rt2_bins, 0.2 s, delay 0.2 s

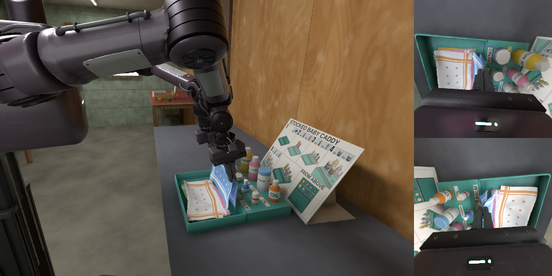R 549 -174 145, 22 -4 -97, -96 18 -23, 2. L 585 21 146, 23 -4 -97, 96 -18 23, 2. Base. Camera 195 -695 493, 42 85 -32, 90 -44 1

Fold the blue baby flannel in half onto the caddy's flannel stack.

0 120 130 123 128 122 128 255 120 129 123 127 122 128 255 128 128 128
